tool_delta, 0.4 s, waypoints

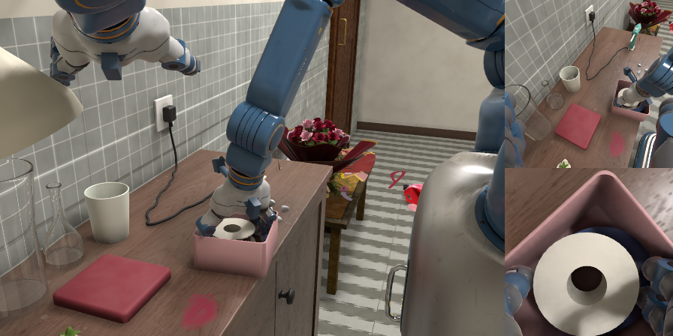R -33 404 772, -18 94 29, 84 -1 54, 89, tips 0 -57 116, 15 54 117, -16 54 117. L -144 76 543, -13 49 86, 99 2 14, 115, tips 0 72 116, 15 -71 117, -15 -71 117. Camera 1263, 0 35 94, 100 0 0

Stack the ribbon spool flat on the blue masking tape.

R508500479500500500502t500498500i500501500m500501500
